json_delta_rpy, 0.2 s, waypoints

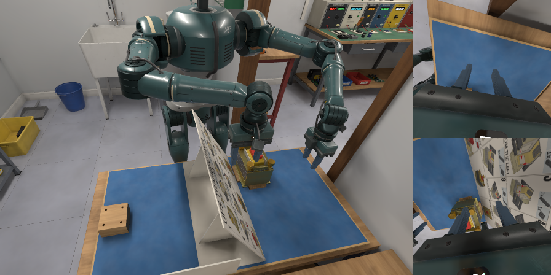R 527 -78 225, 1 0 -100, -23 -97 0, 60. L 541 226 104, 0 0 -100, 97 -23 0, 45. Base. Camera 869 -382 693, -67 34 -66, 42 91 4

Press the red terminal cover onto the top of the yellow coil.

{"right": {"position": {"x": 11.4, "y": -15.7, "z": 8.2}}, "left": {"position": {"x": -0.1, "y": 0.1, "z": 0.0}}}
